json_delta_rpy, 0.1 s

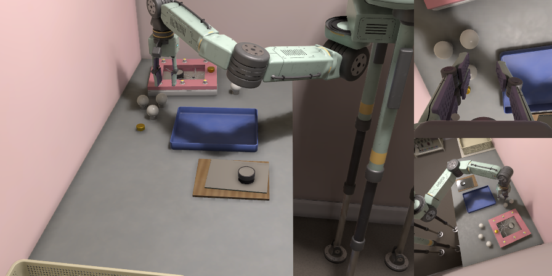R 769 0 118, 1 1 -100, -100 9 -1, 40. Base. Camera 433 1373 860, 12 -81 -57, -99 -14 -2

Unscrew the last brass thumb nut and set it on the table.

{"arm": {"position": {"x": -9.1, "y": -17.5, "z": 0.3}, "rotation": {"roll": 0.0, "pitch": 0.1, "yaw": -9.8}}}
